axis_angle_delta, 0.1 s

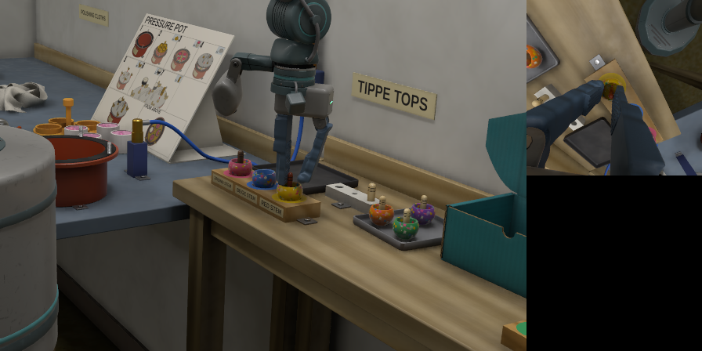R 527 -188 60, -1 1 -100, -37 93 1, 18. Camera -554 -955 442, 77 58 -28, 61 -79 5

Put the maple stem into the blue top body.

position: 0.0 0.1 0.9
